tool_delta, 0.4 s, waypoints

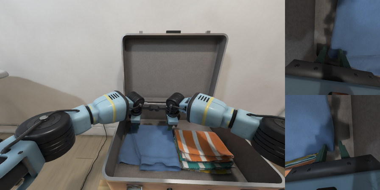R 162 475 409, 1 99 15, 5 -15 99, 36. L -31 472 420, 3 98 17, -7 17 -98, 36. Base. Head 0 32. Camera 531, 0 52 85, 100 0 0

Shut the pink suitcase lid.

R500503471491500499500 L500497472507498499500 B500500500 E500500
